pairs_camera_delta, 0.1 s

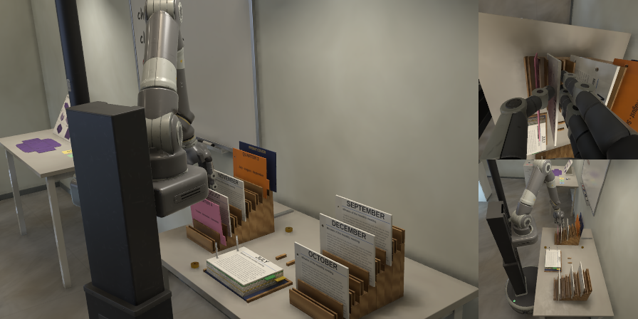R -123 100 2041, 29 86 42, 78 -46 42, 3, tips 0 -19 176, 30 9 189, 0 8 189, -30 12 190. Base. Camera 861, -6 -96 -28

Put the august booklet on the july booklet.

position x=+0 y=+0 z=+0 rotation rx=+0.1 ry=+0.1 rz=+0.1 grip=-3 thumb thumb_x=+0 thumb_y=+14 thumb_z=-5 index index_x=+0 index_y=+0 index_z=+0 middle middle_x=+0 middle_y=+3 middle_z=+1 ring ring_x=+0 ring_y=-1 ring_z=+0 | base forward=+0 left=+0 turn_left=+0.0
